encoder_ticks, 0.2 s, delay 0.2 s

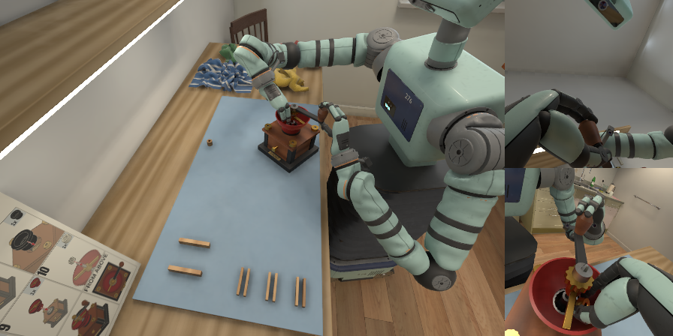R joints 84 35 -42 86 153 -115 12, 445 -12 146, -35 -7 -94, -24 97 2, 5, tips 13 27 105, 13 51 106, 5 38 52. L joints 16 33 -15 139 134 -23 -66, 362 48 202, 30 -95 -8, -7 6 -100, 35, tips 12 -13 105, 20 -58 105, 5 -63 106. Torso joints 181. Camera 598 555 594, -6 -65 -76, -100 9 0
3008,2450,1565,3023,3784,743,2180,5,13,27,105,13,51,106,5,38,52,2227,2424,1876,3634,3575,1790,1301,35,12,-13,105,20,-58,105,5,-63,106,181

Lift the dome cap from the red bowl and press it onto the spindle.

3043,2447,1560,2985,3814,724,2183,0,13,36,102,14,43,103,5,38,52,2226,2423,1876,3634,3575,1789,1301,20,13,-26,103,20,-53,103,5,-56,104,181
